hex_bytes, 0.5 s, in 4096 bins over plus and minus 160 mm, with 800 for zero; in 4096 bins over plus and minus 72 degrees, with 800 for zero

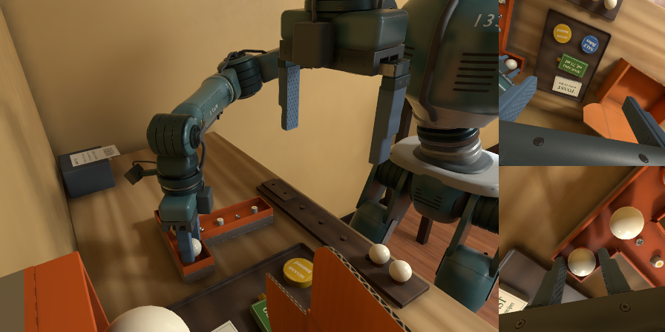R -118 396 449, 0 100 0, 6 0 100, 41. L 81 144 336, 0 100 0, 63 0 -78, 110. Base. Camera 452, -2 48 88, 100 4 0

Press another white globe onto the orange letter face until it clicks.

7E480C7278017FE7F4942800800800800800800000800800800
